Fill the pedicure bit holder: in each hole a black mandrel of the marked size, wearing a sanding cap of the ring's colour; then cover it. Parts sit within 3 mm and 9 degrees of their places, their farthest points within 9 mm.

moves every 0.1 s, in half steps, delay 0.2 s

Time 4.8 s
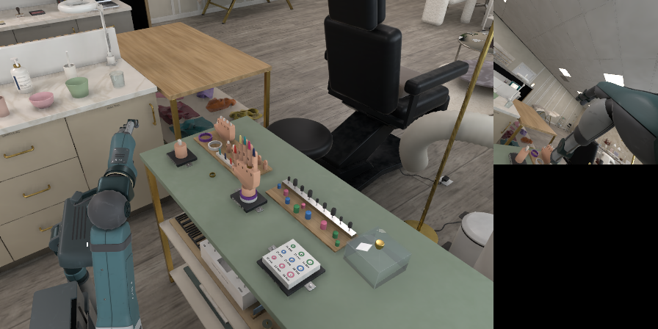C536 R426629442493554584507416554096t515488623i521606624m504606625e431709353

hold
R500498500
R500494500e500494500
R500486500e501486498
R500478500e501478498
R500474500e501472498
R500468500e501466498
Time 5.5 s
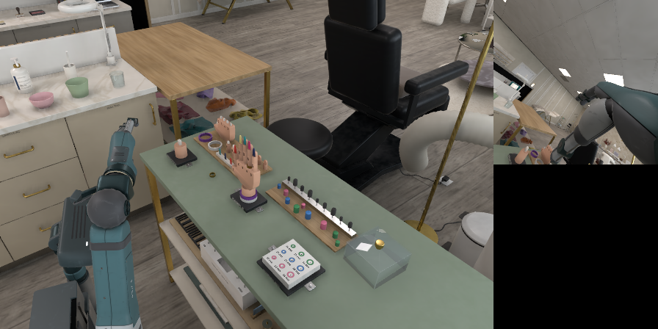C536 R426627442493554584507416554096t515488623i521606624m504606625e431706354

R500460500e500460500
R500454500e501456504
R500448500e500454515
R500446500e500452521
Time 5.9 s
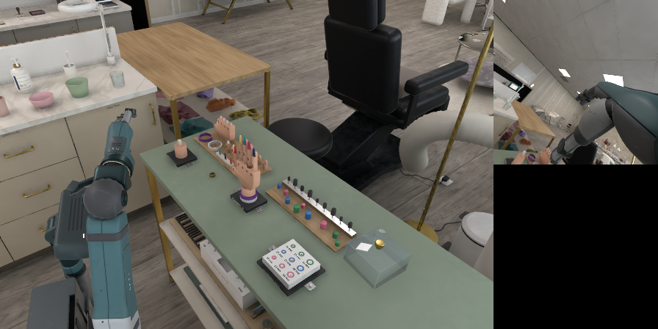C536 R426619442493554584507416554096t515488623i521606624m504606625e431698354

R500454500e500456508
R501458498e501458498
R501456498e500458500
R499456502e499456502
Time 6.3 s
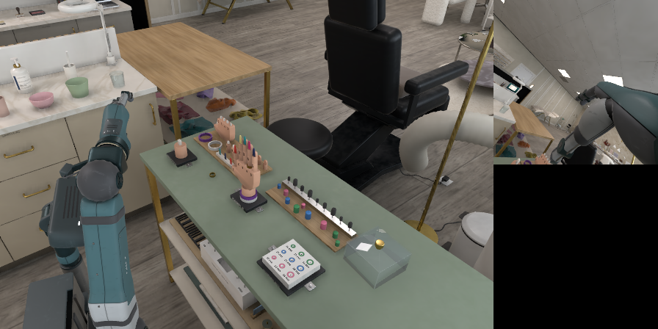C536 R426609442493554584507417555096t515488623i521606624m504606625e431689356

R499456502e499456502
R500458500e499458496
R500458500e499458496
R501456498e499456502
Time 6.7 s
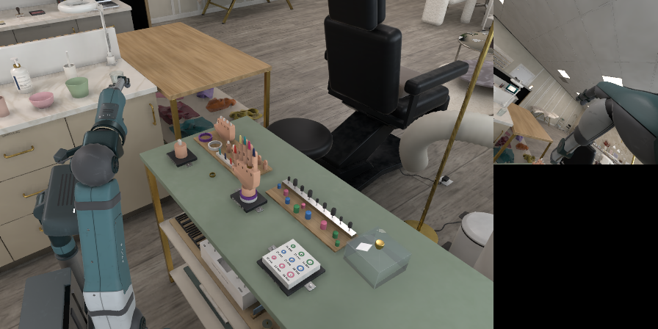C536 R426600442493554584507416555096t515488623i521606624m504606625e431680357

R500456500e499458502
R500458500e501458498
R500460500e500458494
R500456500e500456500
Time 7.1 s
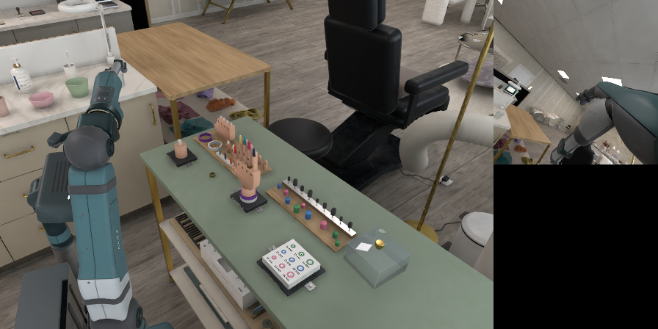C536 R426591442493554584507416555096t515488623i521606624m504606625e431671357

R500456500e500456500
R500458500e501456498
R501458498e499458496
R500454500e499456502
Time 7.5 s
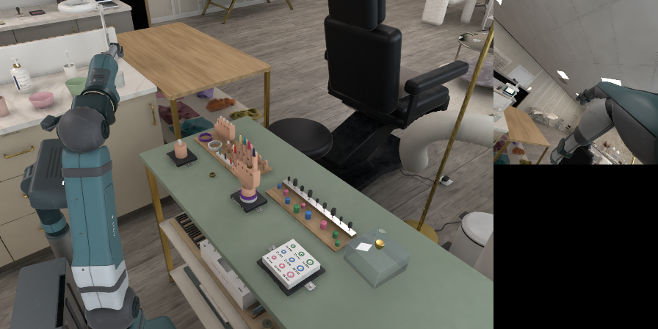C536 R426582442493554584507417555096t515488623i521606624m504606625e431662357

R500456500e500456500
R500458500e501458498
R501460498e499458496
R500456500e499458504
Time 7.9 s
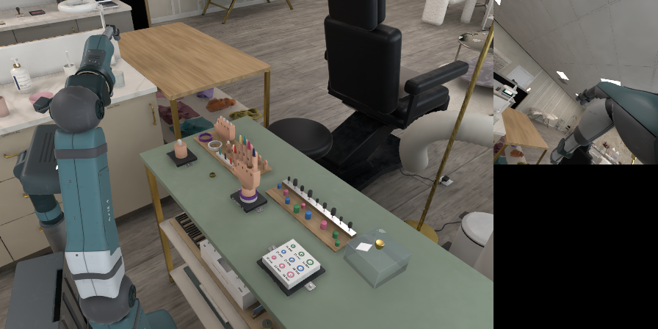C536 R426573442493554584507417555096t515488623i521606624m504606625e431653356

R500456500e499458502
R499458502e501458496
R500458500e499456496
R500456500e500456500
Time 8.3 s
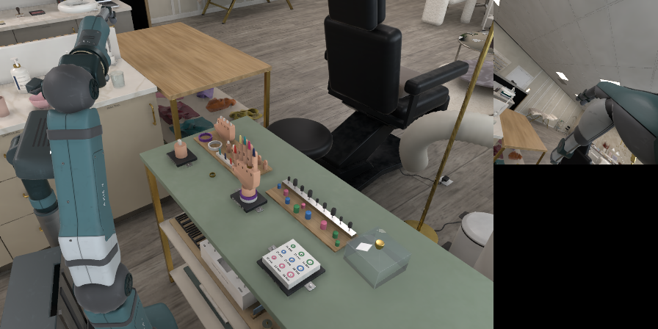C536 R426564442493554584507416555096t515488623i521606624m504606625e431644356

R500454500e499456502
R500456500e500456500
R500458500e501458498
R500458500e501458496
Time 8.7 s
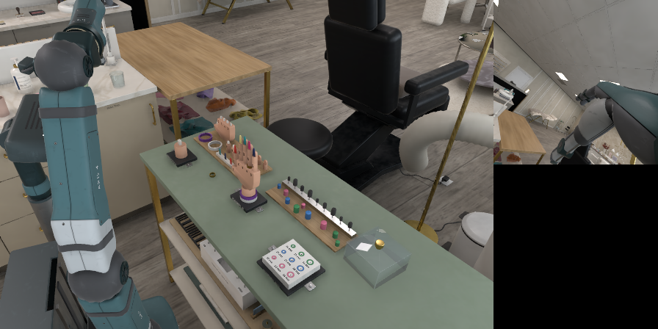C536 R426555442493554584507416555096t515488623i521606624m504606625e431635357

R500454500e499456502
R501454498e499456502
R500458500e501458498
R500460500e499458496
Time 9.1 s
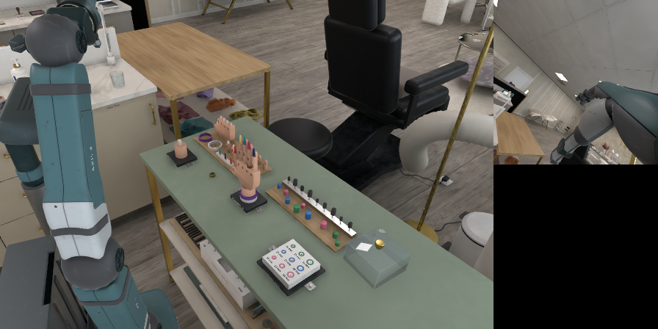C536 R426545442493554584507416554096t515488623i521606624m504606625e431625357

R500458500e501458498
R500456500e500458500
R500460500e500458494
R500466500e501460484
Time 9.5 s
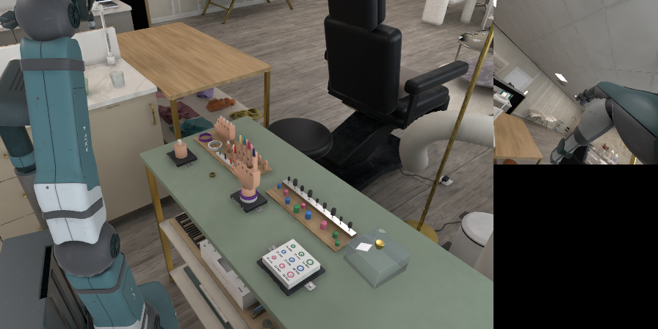C536 R426537442493554584507416555096t515488623i521606624m504606625e431617356

R501472498e500466479
R501478498e500476487
R500486500e501486498
Re499494502
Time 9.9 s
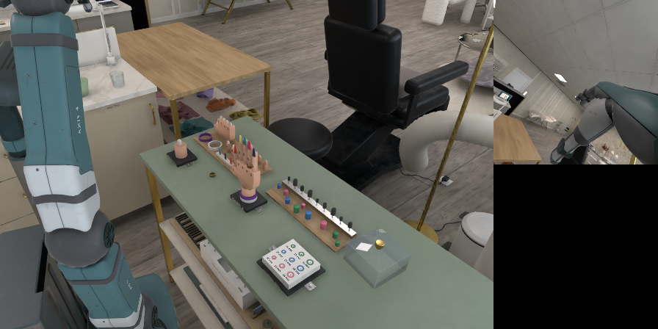C536 R426530442493554584507416554096t515488623i521606624m504606625e431610353

hold
hold
hold
Ri501500500
Rm501500500
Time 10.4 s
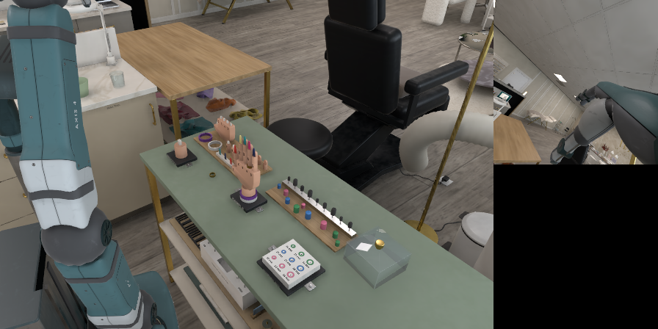C536 R426529442493554584507416555096t515488623i522605624m504606625e431609353

Ri502500500m502500500
Rm502500500
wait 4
R517514520496506499500t500509501i500488501m500491500
R534532539492514500500t500511501i500485501m500488500
R552546555487520500500t500514501i501487500m500488500
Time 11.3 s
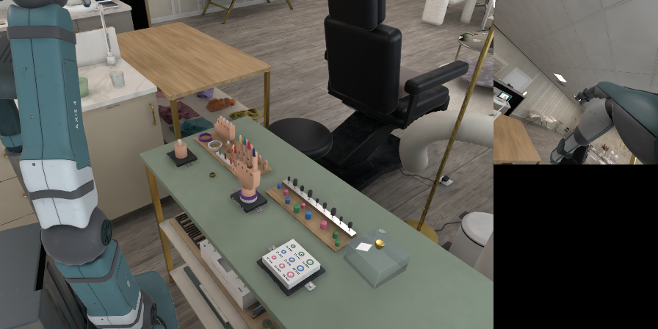C536 R427530443495555583508417555096t515490624i523602625m506604625e431609353

R565556557485522500500t500512500i501489500m500488500
R573560555485524500500t500512500i500488500m500488500
R579564550485524500500t500512500i500488500m500488500
R581566543485524502500t500511500i500488500m500488500
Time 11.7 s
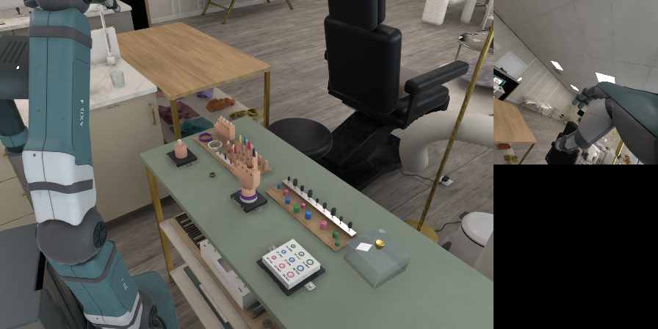C536 R440541455506563578516423561064t515507624i524584626m506587625e429609353

R583568537485522502500t500510500i500488500m500488500
R585568529485522502500t500510500i500495500m500488500
R585570523485522502500t500509500i500495500m500495500
R585572517486522504500t500503500m500495500
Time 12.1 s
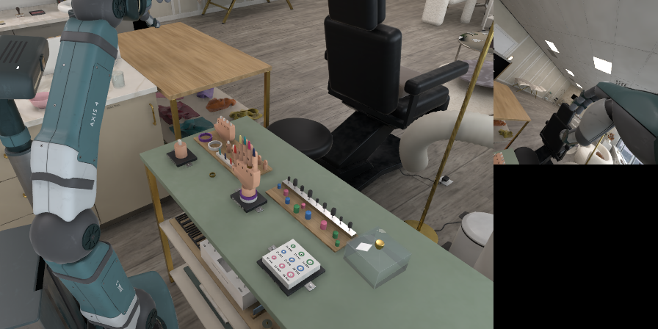C536 R456556463517571569528430566036t515520625i524570626m506572625e426609354

R586574513486522504500t500504500
R586574507486520504500t500504499i500497499m500497499
R585576500486520504500t500502500i500499500m500499500
R583578493486520504500
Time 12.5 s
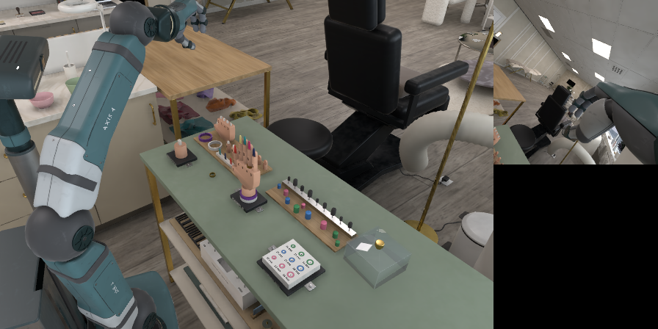C536 R474571466524578558540437567026t515526624i524567625m506567625e424609355

R583578489486520506500i500501500
R580578484486520506500
R577580479488518507500
R574582474488518507500
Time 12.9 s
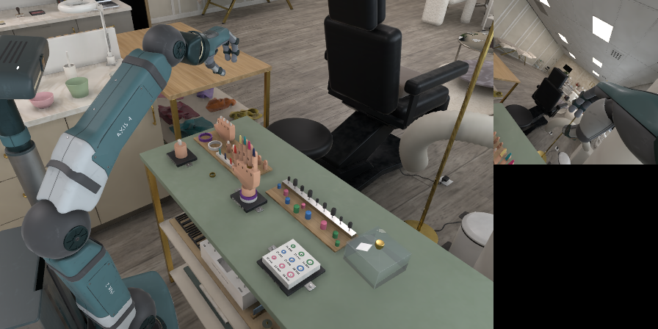C536 R490588464528584547551446567026t515526625i524567625m506567625e422609357

R572582469488518507500
R569584464488518507500
R564586461489518509500
R561586457489518509500
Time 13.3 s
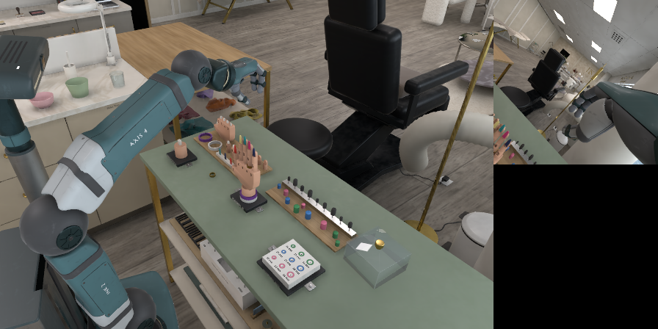C536 R505606458529589536562454564026t515526625i524567625m506567625e420609358

R557588454489518509500
R553588449489516509500
R547588447489516509500
R542590444488516511500
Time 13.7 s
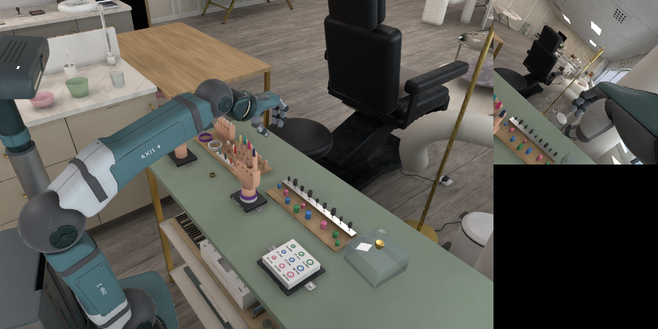C536 R516625449526593526573464558026t515526625i524567625m506567625e419609360

R538592442488516511500
R532592441488514511500
R524592438488514511500
R518592439490514512500
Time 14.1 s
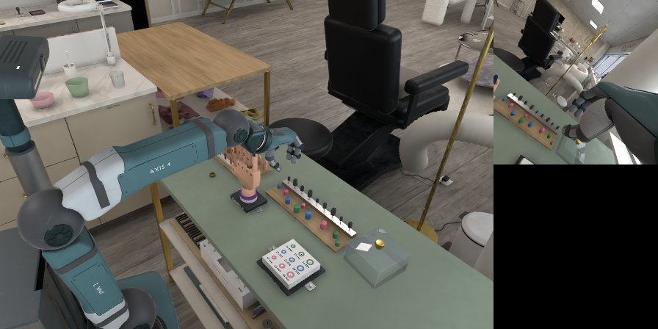C536 R523644437520597516581474552026t515526625i524567625m506567625e418609361

R512594439490514514500
R506594439490512514500
R499594441492512514500
R493588448492510512500
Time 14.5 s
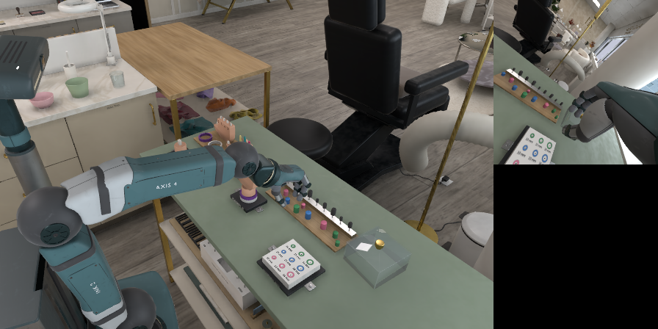C536 R525664425512599508588486546026t515526625i524567625m506567625e417609363

R488574457493508510500
R490552470495504509500
R493530481496502505500
R497514491
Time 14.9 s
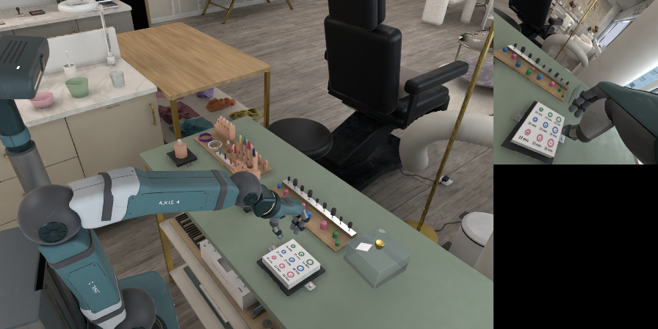C536 R523679416505600503591494541026t515526625i524567625m506567625e417609364

hold
R500500500
hold
R500500500
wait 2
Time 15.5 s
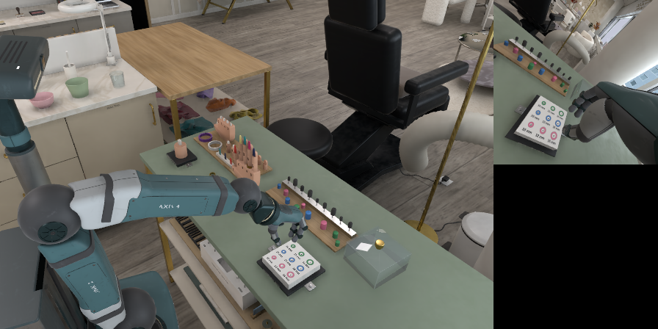C536 R522681415504600502591496541026t515526625i524567625m506567625e417609364

hold
R527500514t500503499m500499499
R554500530500498500500t501510498i499497500m500496499
R578502546t500503499i500499500m500499499
R589502553500498500500t501509498i499496499m500496499
R596502558500498500500t499498501i500498500m500499501
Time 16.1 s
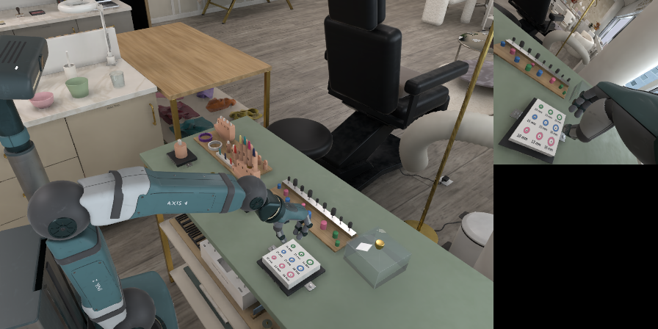C536 R529681419504600502591496542019t516531623i523566625m506565625e427607369

R597506560501498498500t500502500i500498500m500498500
R592520556501498498500t499495502i501500501m500501501
R587538553501498498500
R574562545
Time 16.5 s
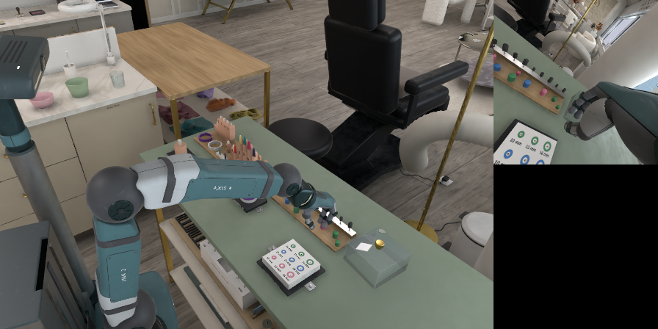C536 R549682431503600502590496543016t516533624i523563625m506563625e448609378

R558582536t500499500
R537588523
R519582512501500498500
R507558504
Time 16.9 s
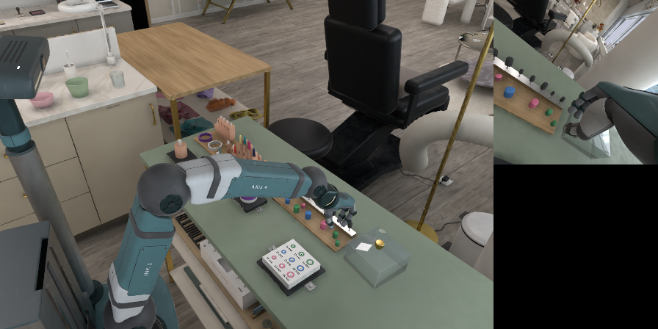C536 R563696440503600502590497544020t515529625i524564626m506564625e464615386

R502532501
R500514500
R500508500
hold
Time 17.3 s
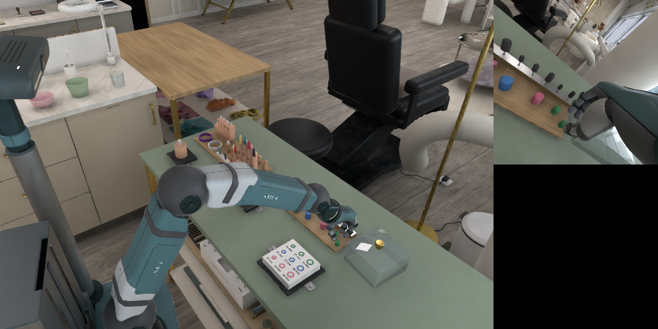C536 R565706441503600502590496544020t515529625i524564626m506564625e467617388

hold
hold
R498512499
R498526499
R498530499
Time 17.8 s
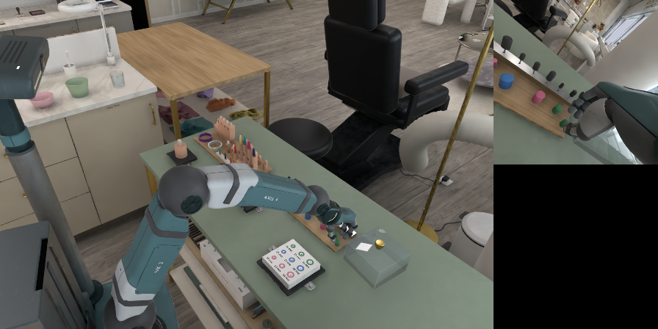C536 R565707441504600502590496544020t515529625i524564626m506564625e468617388

R498526499
R498514499
hold
hold
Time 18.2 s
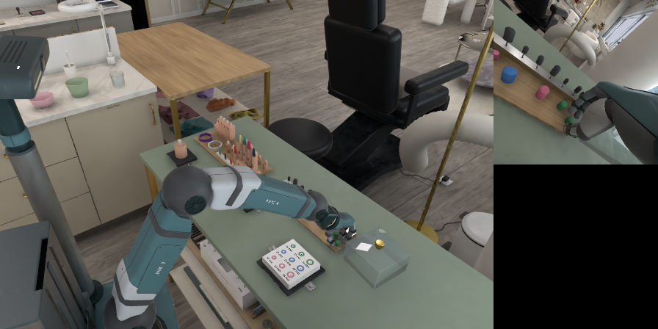C536 R564713441503600502590496544020t515529625i524564626m506564625e469619389

R500500500t500506500i500494500m500495500
R502502501
Rt500506500i500494500m500495500
Rt500505500i500494500m500495500
Rt500505500i500494500m500495500
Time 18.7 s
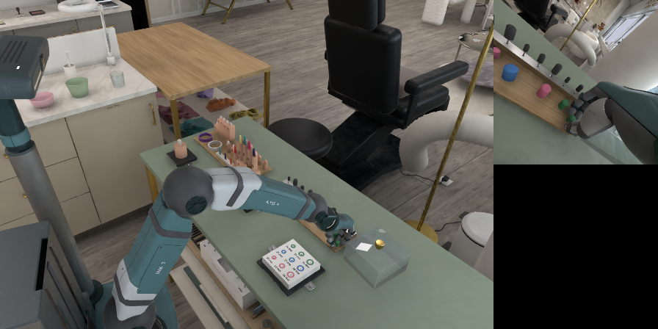C536 R565713441503600502590496544010t515534625i524559626m506560625e470619389

R498496499t500501499i499494499m500499499
R499474502500498500500t501507497i499497498m500498498
R502450507t501514495i498495497m500495497
R509430528500496500500t502516495
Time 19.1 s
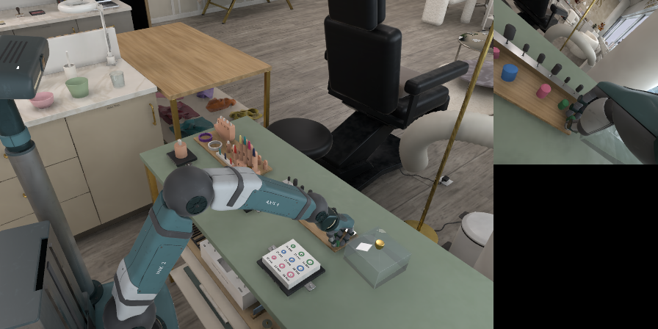C536 R564713441503600502590496544006t515535625i524554626m506557625e469618389

R516428553500492500500t501511496
R522452573500490500500t501510497
R524482580500490500500
R520500560500492500500t501511496m500494497
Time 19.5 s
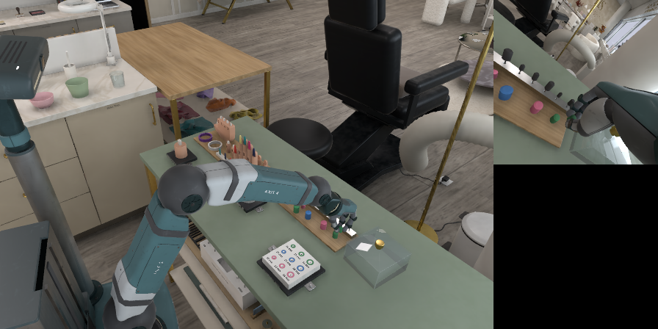C536 R567699448504600502588496548004t515538624i524555625m506558625e469619391

R510502536
R502502515
R500504508t501512496
hold
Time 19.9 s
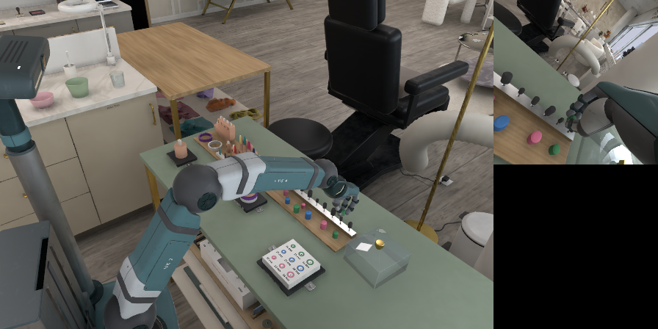C536 R570698459503600502585496552004t515537624i524555625m507558625e473623396

Ri498494498m499493497
Rt501513496
R500500500500500500500
hold
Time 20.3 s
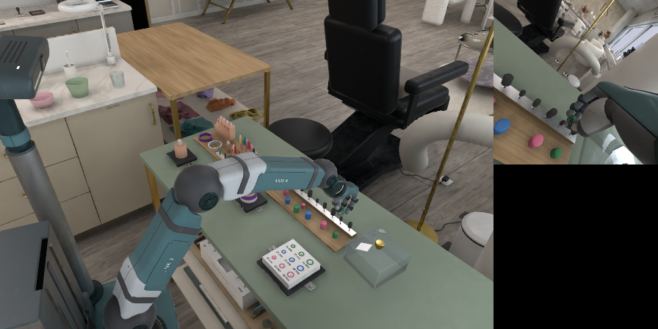C536 R570699460503600502585496552004t515537624i524555625m506558625e473623396

hold
R499506502t501514495i499492497
R499514504500498500500
R499518504
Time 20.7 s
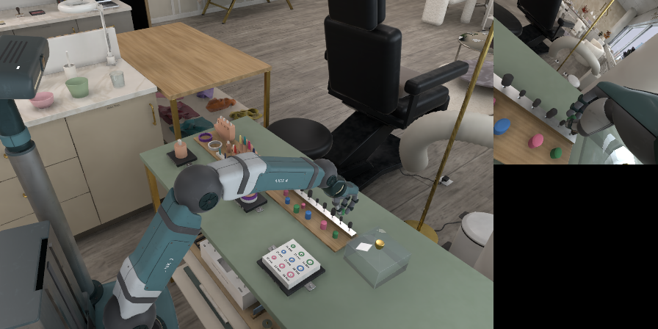C536 R570699460503600502585496552004t515538624i524555626m506557625e473623396

R499514502i498494498m500492497
R500512500
R501510498
R501510498
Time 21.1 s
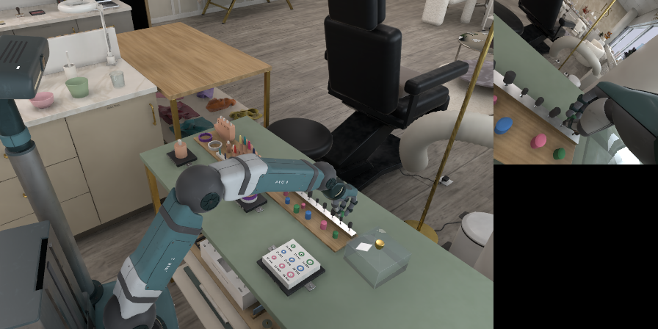C536 R570702460504600502585496553002t515538624i524554625m506558625e474624397

R501510498
R501512498
R501516498
R501516498
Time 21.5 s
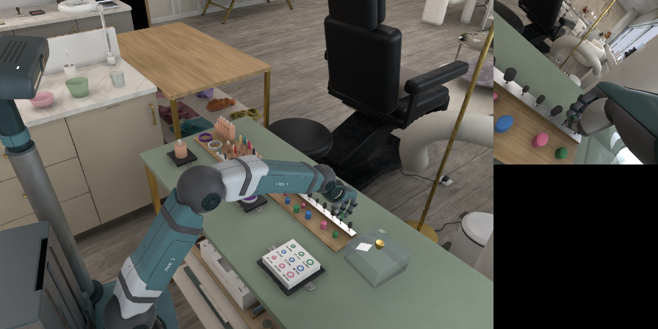C536 R570704460504600502585496552002t515538624i524554625m506558625e475624397

R500518500
R500520500
R500520500
R500516500
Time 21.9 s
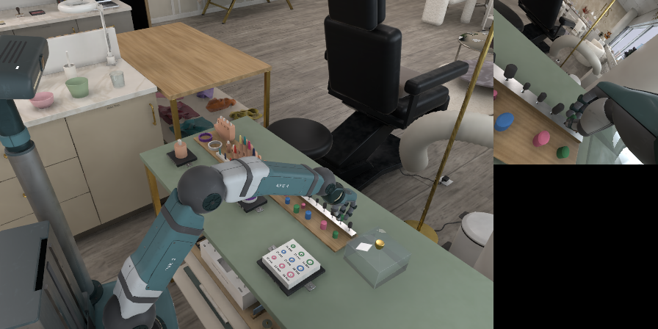C536 R570706460504600502585496552002t515539624i524554625m506558625e475624397

R500516500499500502500
R500514500
hold
R498508499
